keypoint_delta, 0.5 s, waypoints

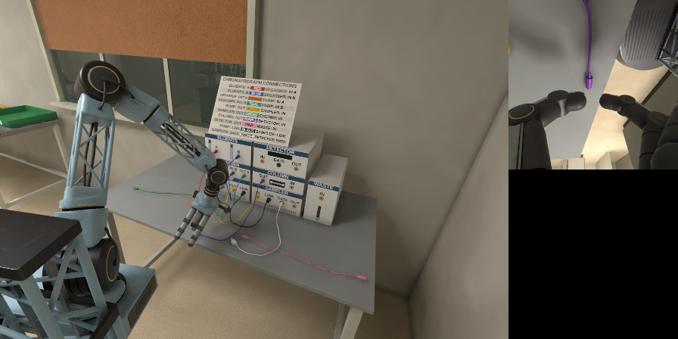R -210 713 864, -32 95 0, -29 -10 -95, 18, tips 0 -22 158, 30 125 157, 0 19 160, -30 125 157. Base. Camera 774, 2 45 89, 100 -4 0

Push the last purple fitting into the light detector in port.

R498513500502501505500500496t500500500i500500500m500501500r500500500 B500500500
